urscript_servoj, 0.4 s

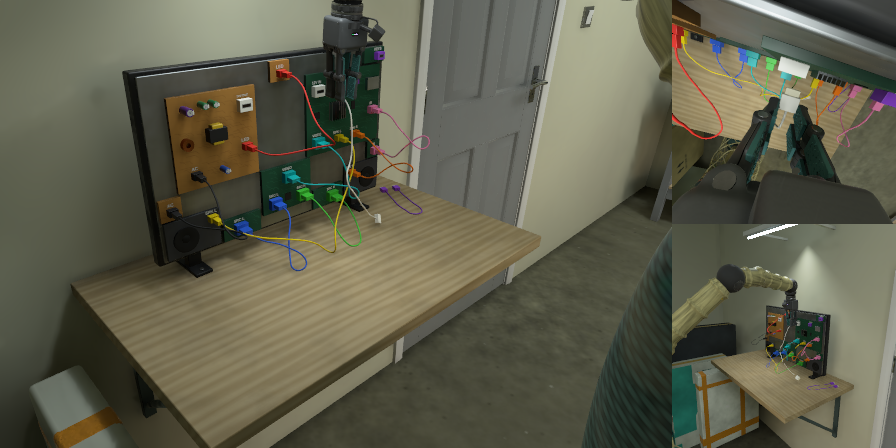R joints 137 12 37 65 -34 -79 21, 900 -104 348, 8 1 -100, 11 -99 0, 22. Torso joints 550. Camera 14 575 589, 71 -54 -45, -60 -80 1
servoj([2.3847, 0.2037, 0.6478, 1.1298, -0.5915, -1.3867, 0.3650])
rq_move(206)
set_torso([0.550])

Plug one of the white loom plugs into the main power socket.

servoj([2.3739, 0.1899, 0.6499, 1.1044, -0.5885, -1.3988, 0.3576])
rq_move(255)
